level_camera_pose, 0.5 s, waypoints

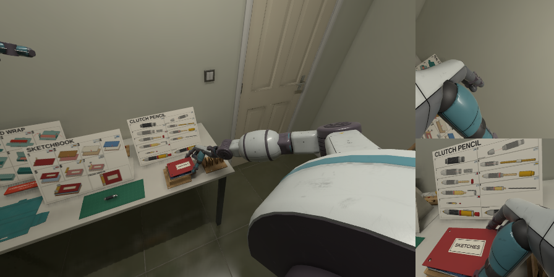R -103 687 635, -64 72 -27, -39 0 92, 69, tips 20 -4 154, 22 116 156, 9 56 78. L -475 68 413, 30 30 91, 95 -4 -30, 119, tips 21 14 152, 30 -130 154, 6 -130 154. Base. Head -42 38. Camera 760, 0 62 78, 100 0 0
R474672409436572473461500592069t500500500i500500500m500500500 L381517353530530591595496470119t500500500i500500500m500500500 B500500500 E500500

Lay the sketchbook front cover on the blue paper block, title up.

R474673409435571474462499592053t503529502i501472502 L381517353529531591595496470119
